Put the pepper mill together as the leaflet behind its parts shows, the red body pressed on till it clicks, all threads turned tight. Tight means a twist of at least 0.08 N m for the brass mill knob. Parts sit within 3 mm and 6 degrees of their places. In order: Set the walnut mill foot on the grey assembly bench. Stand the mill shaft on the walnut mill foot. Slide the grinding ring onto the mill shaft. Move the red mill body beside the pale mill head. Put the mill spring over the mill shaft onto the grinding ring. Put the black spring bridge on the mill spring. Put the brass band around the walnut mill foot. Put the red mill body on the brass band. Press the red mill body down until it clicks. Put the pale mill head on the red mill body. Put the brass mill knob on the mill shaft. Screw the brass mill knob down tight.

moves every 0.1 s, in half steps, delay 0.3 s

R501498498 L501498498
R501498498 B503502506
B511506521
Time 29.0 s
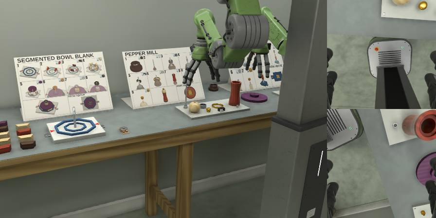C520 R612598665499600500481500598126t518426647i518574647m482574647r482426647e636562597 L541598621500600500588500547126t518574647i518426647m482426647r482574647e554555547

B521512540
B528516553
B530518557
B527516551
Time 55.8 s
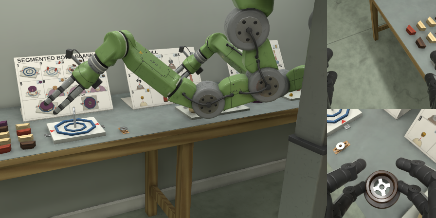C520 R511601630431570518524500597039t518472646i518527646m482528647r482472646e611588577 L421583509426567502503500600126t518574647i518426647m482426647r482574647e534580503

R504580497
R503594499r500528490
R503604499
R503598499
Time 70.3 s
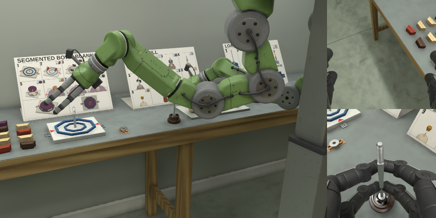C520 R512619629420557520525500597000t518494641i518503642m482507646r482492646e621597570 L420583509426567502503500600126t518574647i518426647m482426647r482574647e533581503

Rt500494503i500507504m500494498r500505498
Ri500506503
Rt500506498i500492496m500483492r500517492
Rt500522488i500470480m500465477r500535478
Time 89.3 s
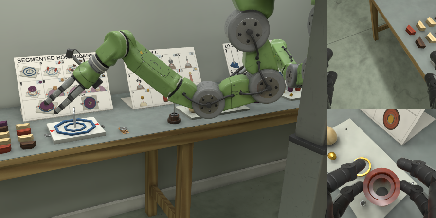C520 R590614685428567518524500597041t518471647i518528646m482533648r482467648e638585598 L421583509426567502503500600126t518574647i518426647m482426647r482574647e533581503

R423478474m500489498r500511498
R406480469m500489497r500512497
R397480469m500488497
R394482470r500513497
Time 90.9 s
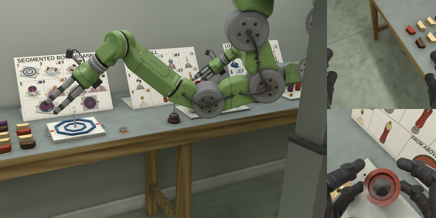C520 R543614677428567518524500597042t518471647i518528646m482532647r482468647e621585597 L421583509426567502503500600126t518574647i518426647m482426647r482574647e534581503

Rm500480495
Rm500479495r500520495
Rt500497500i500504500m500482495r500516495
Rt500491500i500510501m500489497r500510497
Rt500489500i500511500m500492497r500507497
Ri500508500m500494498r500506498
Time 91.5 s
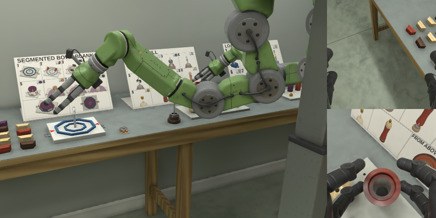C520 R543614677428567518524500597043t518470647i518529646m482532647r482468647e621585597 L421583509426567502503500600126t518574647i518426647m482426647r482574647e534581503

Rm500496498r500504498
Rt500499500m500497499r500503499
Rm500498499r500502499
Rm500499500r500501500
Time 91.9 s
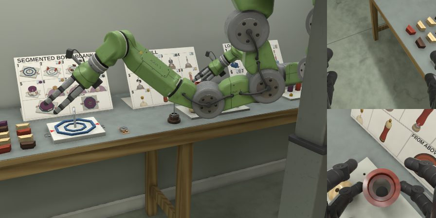C520 R543615677428567518524500597064t518459647i518540647m482533645r482467645e621585597 L421583509426567502503500600126t518574647i518426647m482426647r482574647e533581503

Rm500501500r500500501
Rm500502501r500499501
Rm500504501r500498501
Rm500505501r500496501
Rm500505500r500495500
Rr500496500
Rm500502500
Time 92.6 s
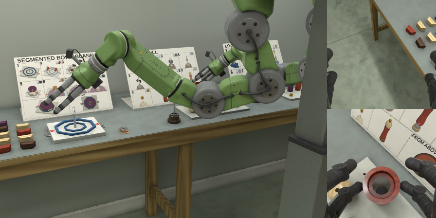C520 R543615677428567518524500597065t518459647i518540647m482535646r482465646e621585597 L421583509426567502503500600126t518574647i518426647m482426647r482574647e534581503

R503494499
R504480500
R510466498
R522474496
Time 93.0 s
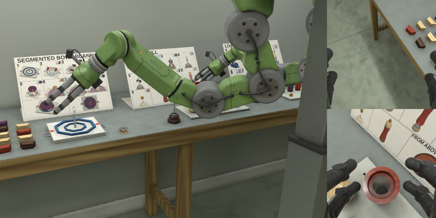C520 R543615677428567518524500597065t518459647i518540647m482540646r482460646e621585597 L421583509426567502503500600126t518574647i518426647m482426647r482574647e534581503

R541494494t500503500i500497500m500497500r500503500
R565520493499500502500t500508500i500492500m500492500r500508500
R583532491t500512500i500488500m500488500r500512500
R593542490499500502500t500512500i500488500m500488500r500512500
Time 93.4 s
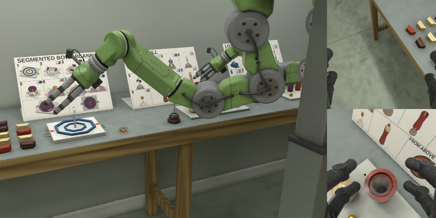C520 R546610677428567519525499597065t518460647i518540647m482540646r482460646e623584596 L421583509426567502503500600126t518574647i518426647m482426647r482574647e534581503

R599542491t500512500i500488500m500488500r500512500
R600544489501500503500t500502500i500498500m500499500r500502500
R600544489t500507498i500490498m500490498r500510498
R599544491t500503500i500498500m500498500r500502500
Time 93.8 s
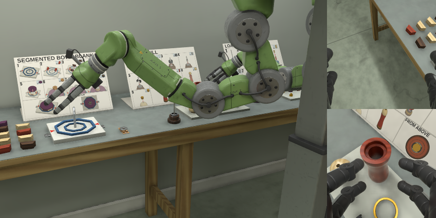C520 R561616676427566519525500597042t518471647i518529647m482529646r482471647e629588591 L421583509426567502503500600126t518574647i518426647m482426647r482574647e534581503

R595540491t500504500i500496500m500496500r500504500
R582536490499500502500t500503499i500494499m500495499r500506499
R565528493t500513495i500481493m500481493r500519493
R537516494t500501500i500499500m500499500r500501500
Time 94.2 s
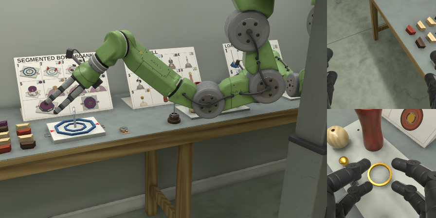C520 R584626673426565519525500597025t518480646i518521646m482521646r482479646e638592584 L421583509426567502503500600126t518574647i518426647m482426647r482574647e533581503

R514504498t500505499i500493498m500493498r500507498
Rt500494503i500509504m500509504r500491504
Rt500495502
R498502499
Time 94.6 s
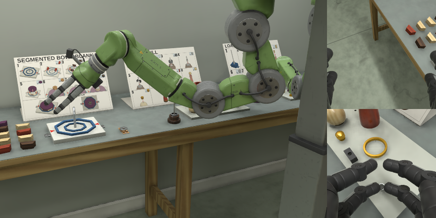C520 R595631672426564519525500597006t518487644i518510643m482510643r482490643e640593583 L421583509426567502503500600126t518574647i518426647m482426647r482574647e533581503

R494514499
R489526499
R489532499r500499500
R493530501
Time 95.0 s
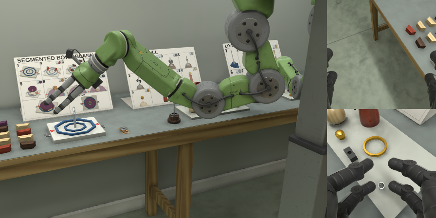C520 R595631672426564519525500597020t518482646i518518647m482518646r482482647e640593583 L421583509426567502503500600126t518574647i518426647m482426647r482574647e533581503

R497526501
R500520500
R501512498
hold
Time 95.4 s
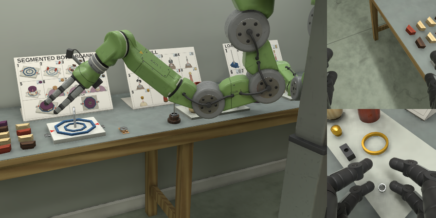C520 R592637673426564519525500597022t518481647i518518647m482519647r482481647e639595584 L421583509426567502503500600126t518574647i518426647m482426647r482574647e533581503

hold
Rt500503500i500497500m500497500r500503500
Rt500505500i500495500m500495500r500505500
Rt500505500i500495500m500495500r500505500
Rt500502499i500496499m500497499r500504499
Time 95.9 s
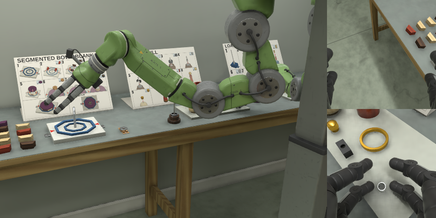C520 R592640673426564519525500597021t518481647i518518647m482519647r482481647e639595584 L421583509426567502503500600126t518574647i518426647m482426647r482574647e533581503

Rt500503499i500495498m500495498r500505498
Rt500502499i500497499m500498499r500502499
Rt500502500i500497499m500496499r500504499
hold
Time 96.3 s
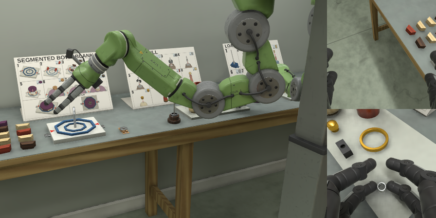C520 R592640673426564519525500597012t518486646i518514647m482514646r482486647e639595584 L421583509426567502503500600126t518574647i518426647m482426647r482574647e533581503

Rt500501500r500503499
Rt500499501i500503502m500500501r500500501
hold
Ri500503501
R501496498i500501500m500499500
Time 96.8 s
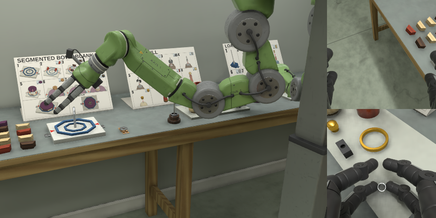C520 R592640673426564519525500597005t518489646i518510645m482513646r482487646e639595584 L421583509426567502503500600126t518574647i518426647m482426647r482574647e533581503

R496482495
R485466490m500498500
R463456476r500501499
R440452464m500498499
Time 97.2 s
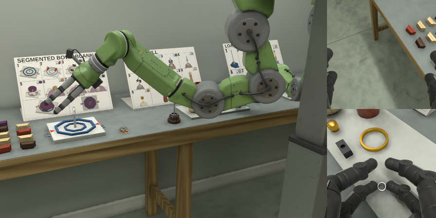C520 R592640673426564519525500597009t518487647i518513647m482514647r482486647e639595584 L421583509426567502503500600126t518574647i518426647m482426647r482574647e533581503

R424452456r500502499
R415450451
R413450450
R413448450
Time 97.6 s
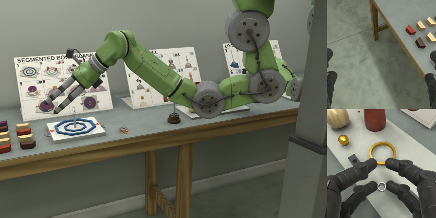C520 R585632669426565519525500597009t518487647i518513647m482513647r482486647e637595580 L421583509426567502503500600126t518574647i518426647m482426647r482574647e533581503

R412448452
R411448450m500498499
R413448450e483494494
R413448450e479494498
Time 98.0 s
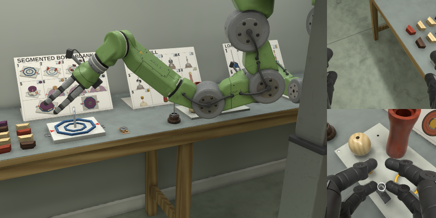C520 R565620658426565519525500597009t518487647i518513647m482513647r482487647e633593573 L421583509426567502503500600126t518574647i518426647m482426647r482574647e533581503

R413448450r500503499e476490503
R413448450e471486508
R413448450e466486509
R413448450
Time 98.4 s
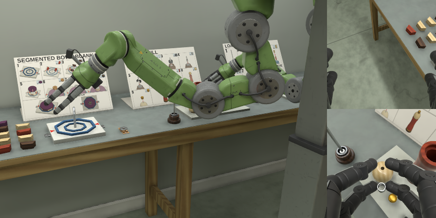C520 R548611649426565519525500597009t518487647i518513647m482513646r482486647e631592572 L421583509426567502503500600126t518574647i518426647m482426647r482574647e533581503

R413448450
R415448451
R425454457
R441462465
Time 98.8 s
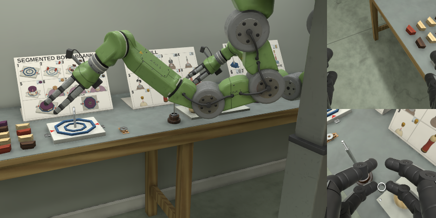C520 R529601639426565519525500597009t518487647i518513647m482513646r482487647e624589573 L421583509426567502503500600126t518574647i518426647m482426647r482574647e533581503

R468478479
R491490491
R503498499
Rm500498500
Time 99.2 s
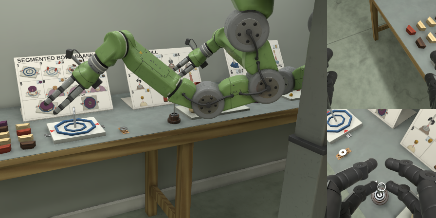C520 R513592630426565519525500597009t518487647i518513647m482513646r482487647e615584575 L420583509426567502503500600126t518574647i518426647m482426647r482574647e533581503

hold
hold
Rm500497499r500503499
hold
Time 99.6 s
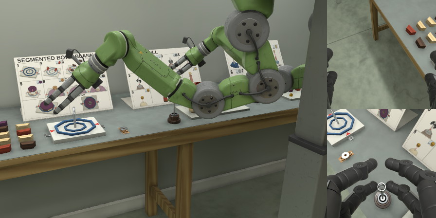C520 R512591629426564519525500597009t518487647i518513647m482513647r482487647e614583575 L421583509426567502503500600126t518574647i518426647m482426647r482574647e533581503

R501506498
R498518499
R497526501r500503500
R500524500
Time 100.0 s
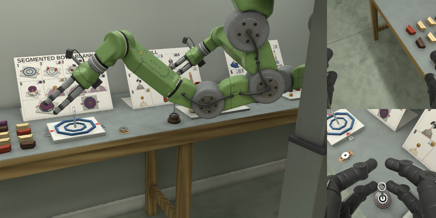C520 R511591629426564519525500597009t518487647i518513647m482513647r482487647e614584575 L420583509426567502503500600126t518574647i518426647m482426647r482574647e533581503

R503522499
R503522499r500503499
R503522499
R504526500
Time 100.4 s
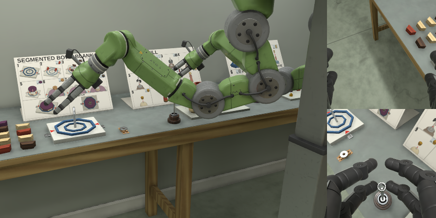C520 R511596629426565519525500597009t518487647i518513647m482513647r482487647e614585575 L420583509426567502503500600126t518574647i518426647m482426647r482574647e533581503

R503540499
R503558499m500497498r500503498
R503572499
R504580500
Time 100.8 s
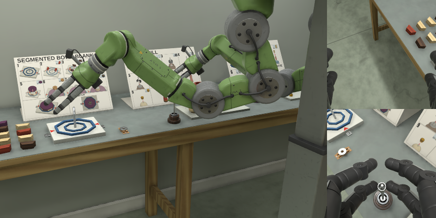C520 R511600629426564519525500597009t518487647i518513647m482513647r482487647e615587574 L421583509426567502503500600126t518574647i518426647m482426647r482574647e533581503

R504584500
R504582500
R503572499
R503556499
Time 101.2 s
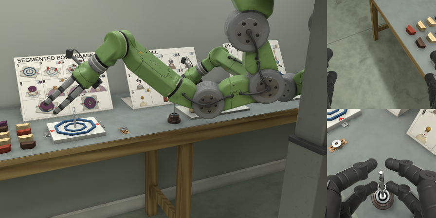C520 R511614629426565519525500597009t518487647i518513647m482513646r482487646e617591572 L421583509426567502503500600126t518574647i518426647m482426647r482574647e533581503

R503540499m500496500
R503526499
R503512499
hold
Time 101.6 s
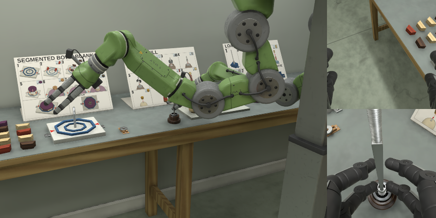C520 R511631629426565519525500597009t518487647i518513647m482513646r482487646e619595571 L421583509426567502503500600126t518574647i518426647m482426647r482574647e533581503

hold
Rt500497500i500503500m500500499r500499500
R503500499500498500500t500493500i500507500m500505499r500494500
Rm500506499r500493500
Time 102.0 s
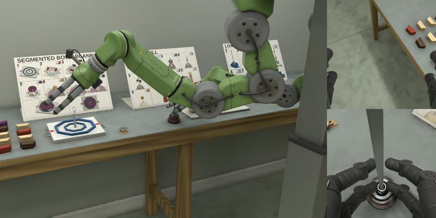C520 R511633629426564519525500597009t518487647i518513647m482513647r482487646e619596571 L421583509426567502503500600126t518574647i518426647m482426647r482574647e533581503

Rm500507499r500493500
Ri500502500m500506500r500494500
Rm500503500r500499500
R505496498m500501501
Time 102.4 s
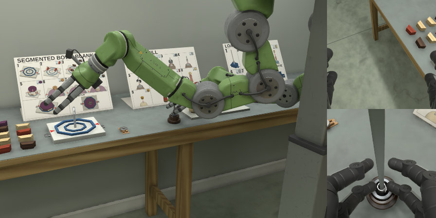C520 R511633629426564518524500597021t518481647i518518647m482516646r482483646e619596571 L421583509426567502503500600126t518574647i518426647m482426647r482574647e533581503

R523490494m500499501
R545482492t500497500i500503500m500502501r500498501
R563480492500506500500t500491500i500509500m500508500r500492500
R572482501500512500500t500490500i500510500m500509500r500491500
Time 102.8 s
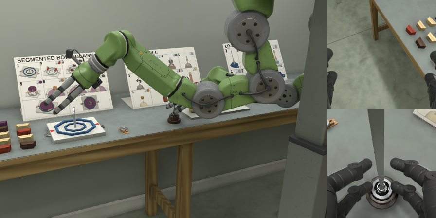C520 R511633629426564518524500597023t518480647i518520647m482521646r482479646e619596571 L420583509426567502503500600126t518574647i518426647m482426647r482574647e533581503

R572490517500522500500i500507500
R571496532500530500500
R568500542500536500500
R569502545500538500500
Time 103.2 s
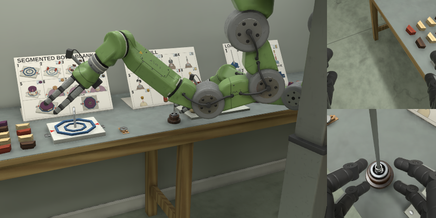C520 R524630629427564523529500596041t518471647i518528647m482528647r482472647e630597564 L421583509426567502503500600126t518574647i518426647m482426647r482574647e533581503

R569500545502538501500
R567500544502538501500
R567502544500538500500
R567500544500538500500
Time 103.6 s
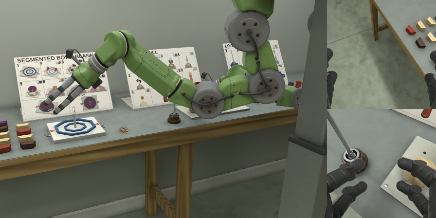C520 R538630637435565540552500585044t518470647i518530647m482530647r482470647e636597559 L420583509426567502503500600126t518574647i518426647m482426647r482574647e533581503

R569502545500538500500e510506489
R567500544500538500500
R568502542501538498500
R568500542503538499500
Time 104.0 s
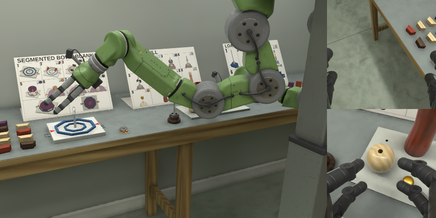C520 R552630647447564555572501569044t518470647i518530647m482530647r482470647e639597557 L421583509426567502503500600126t518574647i518426647m482426647r482574647e533581503

R563502539502534501500
R552500534500530500500
R532498521
R514498507501508498500
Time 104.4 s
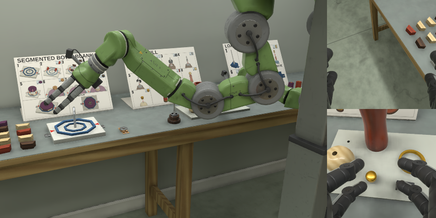C520 R565631655461564566586500551044t518470647i518530647m482530647r482470647e639597556 L421583509426567502503500600126t518574647i518426647m482426647r482574647e533581503

hold
hold
R498514504e498490504 Le504490500
R498528508e495494506
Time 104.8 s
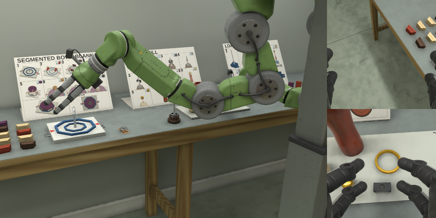C520 R572630660470564571592500539044t518470647i518530647m482530647r482470647e639597556 L421583509426567502503500600126t518574647i518426647m482426647r482574647e533581503

R498534508
R500532504500502500500
R499524502
R501522498
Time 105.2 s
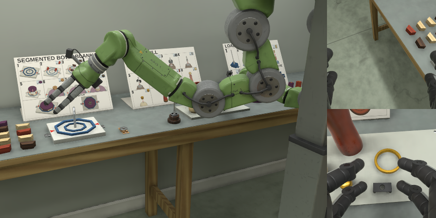C520 R571633661471564571592500538044t518470647i518530647m482530647r482470647e639596557 L421583509426567502503500600126t518574647i518426647m482426647r482574647e534580503

hold
R503502499
hold
Rt500505500i500495500m500495500r500505500
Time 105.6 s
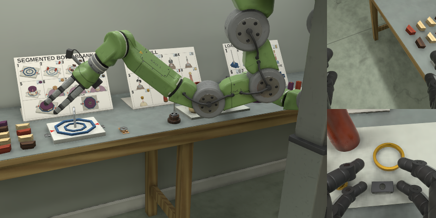C520 R571640661472564571593500537044t518470647i518530647m482530647r482470647e638598558 L421583509426567502503500600126t518574647i518426647m482426647r482574647e534580503

hold
Rt500505500i500495500m500495500r500505500
Rt500501500i500499500m500499500r500501500
Rt500505498i500493498m500493498r500506498
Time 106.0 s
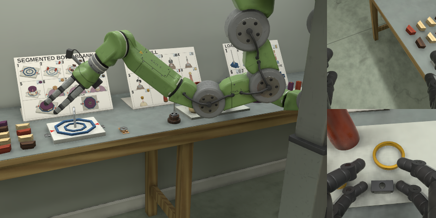C520 R571640662472564571593500537037t518473647i518527647m482526647r482474647e638598558 L421583509426567502503500600126t518574647i518426647m482426647r482574647e534580503

Rt500503500i500497500m500498500r500502500
R503500499t500502499i500497499m500497499r500503499
Rt500504499i500494498m500492498r500508498
Rt500505498i500492497m500490497r500510497
Rt500505499i500493498m500490497
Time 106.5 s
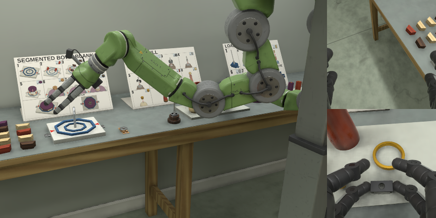C520 R571640662472564571593500537027t518478646i518521646m482523646r482476646e638598558 L421583509426567502503500600126t518574647i518426647m482426647r482574647e534580503

hold
Rt500495502i500507503m500500501r500501501
hold
R499488497500498500500
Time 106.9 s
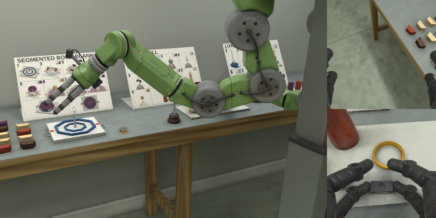C520 R571640662472564571593500537016t518483644i518515644m482522646r482477646e638598558 L421583509426567502503500600126t518574647i518426647m482426647r482574647e534580503

R496472495500496500500m500498500
R482454486500488500500r500502500
R466448474499476502500i500501500
R453444464500468500500m500497499r500503499
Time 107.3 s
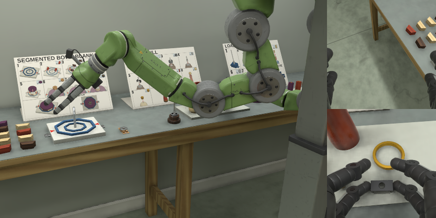C520 R571639661471564571593500538026t518478646i518521646m482524647r482477647e638598557 L421583509426567502503500600126t518574647i518426647m482426647r482574647e534580503

R445442463500464500500
R442440461500462500500
R442440459499462502500m500497499r500503499
R442440459499462502500m500496499
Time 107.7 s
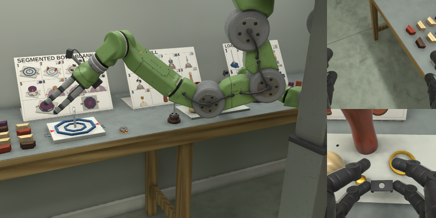C520 R564629657461564566586500551028t518478646i518522647m482523647r482477647e639595557 L421583509426567502503500600126t518574647i518426647m482426647r482574647e534580503

R442440459499460502500r500504499
R442440459500460500500
R442440459500460500500m500496499
R442440459500460500500
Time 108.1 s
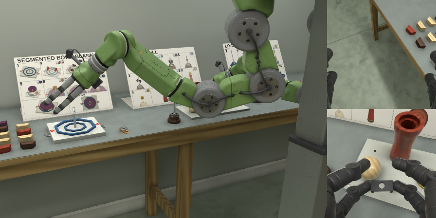C520 R552617648446564554570500571028t518478646i518522647m482523647r482477647e637593559 L421583509426567502503500600126t518574647i518426647m482426647r482574647e534580503

R442440461499462502500m500495499
R441444462497462501500r500505499
R440448464498462499500
R435452469500460500500
